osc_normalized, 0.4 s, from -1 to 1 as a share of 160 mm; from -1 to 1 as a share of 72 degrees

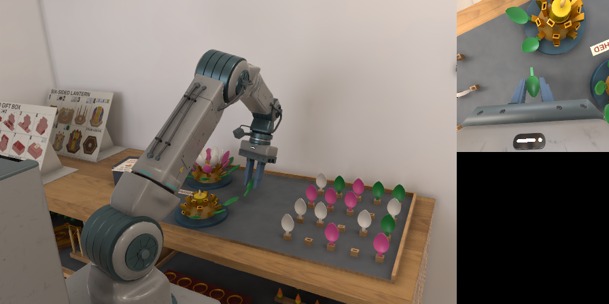R 597 26 80, -30 9 -95, 29 96 0, 26. Base. Camera -364 -496 568, 80 50 -33, 51 -86 -5

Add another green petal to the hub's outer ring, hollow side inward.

[-0.080, 0.347, -0.057, 0.034, 0.103, -0.040, 0.58, 0.000, 0.000, 0.000]
